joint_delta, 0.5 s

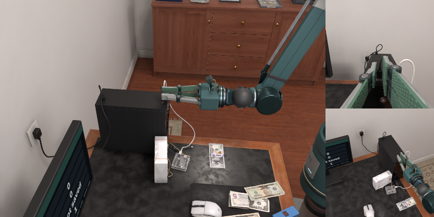R joints -4 23 162 -61 4 -120, 831 35 308, 100 0 -4, 0 -100 0, 14. Torso joints 93. Camera 735 1076 1065, 9 -78 -62, -99 -11 0

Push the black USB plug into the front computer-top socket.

R496509509514508486487
